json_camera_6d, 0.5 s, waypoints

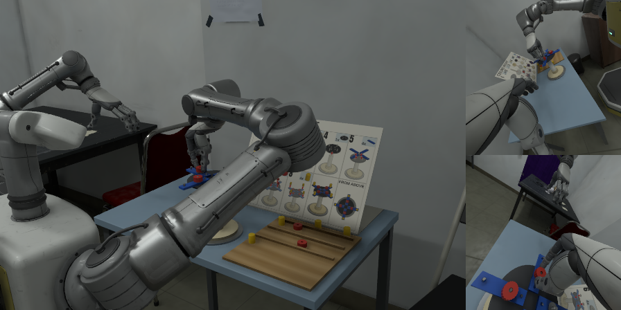R -91 30 1282, 5 95 30, -57 -21 79, 9, tips 16 32 134, 17 67 135, 7 48 68, -11 46 61. L -394 -71 1482, 5 95 31, -92 -7 37, 104, tips 6 35 118, 25 -136 118, 7 -137 118, -12 -138 114. Base. Camera 611, -5 -95 -31
{"right": {"position": [-0.091, 0.030, 1.282], "rotation": [-0.817, 0.214, -0.536, -0.575, -0.214, 0.790], "gripper": 0.009, "thumb": [0.016, 0.032, 0.134], "index": [0.017, 0.067, 0.135], "middle": [0.007, 0.048, 0.068], "ring": [-0.011, 0.046, 0.061]}, "left": {"position": [-0.394, -0.071, 1.482], "rotation": [-0.377, 0.302, -0.876, -0.925, -0.074, 0.373], "gripper": 0.104, "thumb": [0.006, 0.035, 0.118], "index": [0.025, -0.136, 0.118], "middle": [0.007, -0.137, 0.118], "ring": [-0.012, -0.138, 0.114]}, "base": [0.000, 0.000, 0.000]}

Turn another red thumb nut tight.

{"right": {"position": [-0.090, 0.029, 1.284], "rotation": [-0.890, -0.102, 0.444, 0.454, -0.295, 0.841], "gripper": 0.000, "thumb": [0.017, 0.047, 0.130], "index": [0.019, 0.053, 0.130], "middle": [0.007, 0.048, 0.068], "ring": [-0.011, 0.047, 0.061]}, "left": {"position": [-0.394, -0.071, 1.482], "rotation": [-0.377, 0.303, -0.875, -0.925, -0.075, 0.372], "gripper": 0.104, "thumb": [0.006, 0.035, 0.117], "index": [0.024, -0.136, 0.118], "middle": [0.007, -0.137, 0.118], "ring": [-0.012, -0.138, 0.114]}, "base": [0.000, 0.000, -0.001]}
